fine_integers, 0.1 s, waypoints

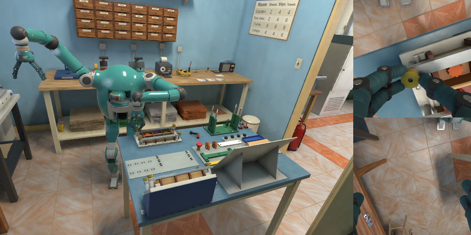R 373 -481 407, 0 0 -100, 0 100 0, 126, tips 0 -75 146, 12 74 147, -12 74 147. L 409 130 77, 1 -1 -100, 17 98 -1, 15, tips 0 16 145, 12 -16 146, -12 -16 147. Base. Camera 1650 128 805, -87 19 -45, 17 98 9
37310,-48126,40748,15,31410,14,12610,0,-7489,14558,1152,7364,14674,-1151,7364,14674,40887,12988,7652,2716,31240,-124,1511,0,1635,14531,1151,-1573,14642,-1152,-1598,14651,0,0,0

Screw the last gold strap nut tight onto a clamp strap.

37261,-48137,40792,5,31410,3,12610,0,-7487,14560,1152,7360,14675,-1151,7360,14675,40897,12975,7672,10772,29459,-79,54,0,471,14095,1151,-700,14337,-1152,-591,14334,14,5,-1
